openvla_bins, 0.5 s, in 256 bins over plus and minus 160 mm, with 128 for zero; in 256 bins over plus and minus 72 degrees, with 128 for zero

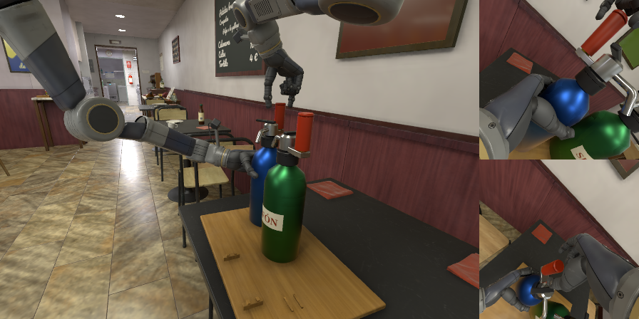R 113 -158 645, -2 95 32, 85 -15 50, 41, tips 15 8 124, 15 85 125, 7 44 74, -10 41 64, -22 39 58. L 87 31 657, 61 45 -65, -78 18 -60, 93, tips 15 11 122, 21 -98 125, 4 -96 127, -13 -97 123, -28 -94 108. Base. Camera 409, 2 -95 -32

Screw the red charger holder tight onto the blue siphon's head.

128 95 117 128 128 128 110 128 128 128 128 128 128 128 128 128 128 127 128 129 128 129 121 125 136 128 128 128 255 128 136 125 128 117 124 128 116 124 128 116 124 128 118 121 128 128 128
